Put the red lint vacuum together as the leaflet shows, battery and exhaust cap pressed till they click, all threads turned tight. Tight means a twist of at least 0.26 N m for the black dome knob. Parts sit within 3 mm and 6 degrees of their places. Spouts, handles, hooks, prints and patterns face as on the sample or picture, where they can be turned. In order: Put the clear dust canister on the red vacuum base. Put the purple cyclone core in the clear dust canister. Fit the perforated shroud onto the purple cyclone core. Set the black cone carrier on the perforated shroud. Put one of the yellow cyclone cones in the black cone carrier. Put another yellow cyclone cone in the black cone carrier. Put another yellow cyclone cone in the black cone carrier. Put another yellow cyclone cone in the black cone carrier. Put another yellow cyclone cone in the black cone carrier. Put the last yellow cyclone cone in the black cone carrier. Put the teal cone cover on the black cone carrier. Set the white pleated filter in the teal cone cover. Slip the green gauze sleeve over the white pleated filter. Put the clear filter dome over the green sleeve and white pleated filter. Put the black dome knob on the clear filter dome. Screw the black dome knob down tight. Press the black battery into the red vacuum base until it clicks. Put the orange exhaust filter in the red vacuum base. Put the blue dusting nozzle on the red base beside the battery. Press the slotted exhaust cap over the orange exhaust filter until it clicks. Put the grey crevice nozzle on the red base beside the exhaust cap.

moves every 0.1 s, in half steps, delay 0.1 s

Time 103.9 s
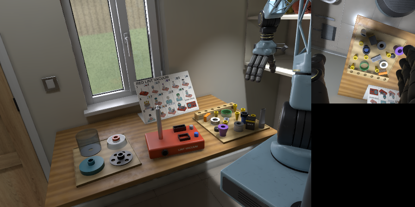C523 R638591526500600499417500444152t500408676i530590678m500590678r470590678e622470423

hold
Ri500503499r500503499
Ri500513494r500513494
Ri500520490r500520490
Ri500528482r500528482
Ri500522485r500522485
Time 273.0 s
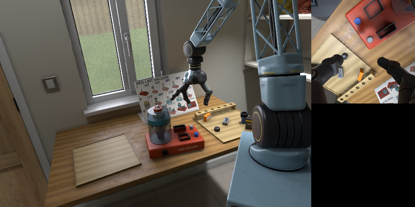C523 R547617514500600500412500548069t500447676i530625657m500539678r470625657e587471435

R566582524500514500500t500511500m500496500e523528560
R566582522502514499500t500512500e524532562
R568582522502514499500t500502499m500496499r500499501
R568584522502514499500t500504499i500496504m500491498r500497503
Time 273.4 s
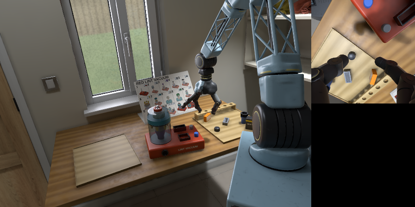C523 R563637519500600500418500558052t500459676i530625657m500535678r470625657e593479451

R566582522502514499500t500502500i500501500m500499500r500500499
R558578519502514499500t500502500i500500499m500500501r500500499
R547570515502510499500t500506499i500499500m500496499r500499500
R528556510500506500500t500502500i500501499m500503500r500503497
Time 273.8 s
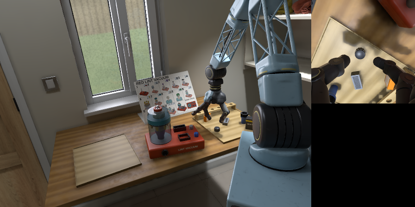C523 R574652523500600500424500565048t500460676i530623659m500532678r470621661e596485460

R512540504t500502500i500503497r500503497
R503522501i500503497m500505501r500503497
Ri500505496
R498500501502500499500r500503497
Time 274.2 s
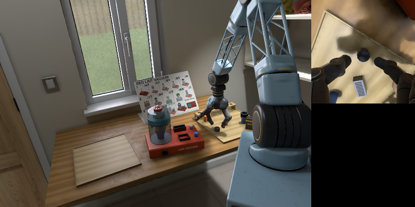C523 R577659524500600500425500566048t500463676i530619662m500534678r470617664e597491467

Ri500505496
Ri500504496r500505496
R500500500i500502498
R502514499
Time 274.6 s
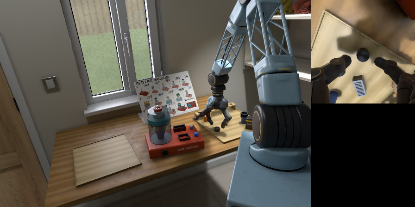C523 R577659524500600500425500566048t500463676i530624658m500535678r470617664e597490467

R500530500t500501500m500499500r500506494
R499536498t500505500m500495500
R500530500t500508500m500492500
R500518500t500511500m500489500
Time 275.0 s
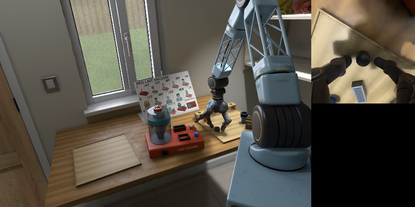C523 R577665524500600500425500566044t500465676i530625657m500532678r470620661e596493471

Rt500508500m500494500
R500500500t500503499i500499501m500494498r500504496
Rt500508498i500494505m500487496r500501499
Rt500512496i500493506m500479493r500497502
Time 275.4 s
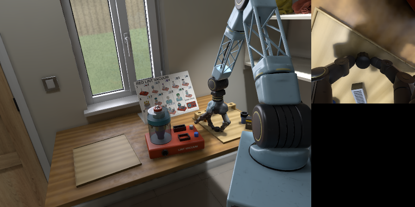C523 R577666524500600500425500566029t500472675i530623658m500524677r470618662e595495472

Rt500513496i500493506m500480493r500495504
R500496500t500515495i500492506m500481493r500494504
R499480498i500492506r500497502
R497458497i500492506m500481493r500498501
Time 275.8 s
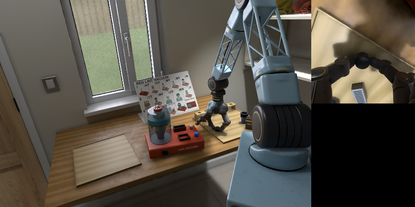C523 R577666524500600500425500566026t500472675i530615665m500523677r470609669e595495472

R487434495500496500500t500514496i500492505r500501499e509464455
R473418492500490500500i500492505e507456443
R459410485500486500500e497452436
R444408480500482500500i500494503r500504497e488454434
